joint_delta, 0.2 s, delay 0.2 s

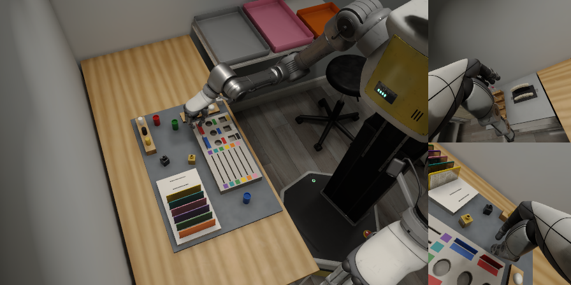R joints -6 29 7 116 20 -72 17, 501 -485 118, 4 0 -100, 98 -20 4, 3, tips 16 36 134, 17 65 136, 7 46 77, -11 44 70. L joints 72 58 -36 117 66 -103 62, 647 223 557, 0 0 -100, -100 0 0, 104, tips 9 10 133, 25 -112 135, 7 -113 135, -11 -113 131. Torso joints 868. Base. Camera 920 198 1156, -34 -46 -82, -81 59 0

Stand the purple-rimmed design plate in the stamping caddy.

R599561392446677544325500t500500500i500500500m500501503r500499502 B500500500
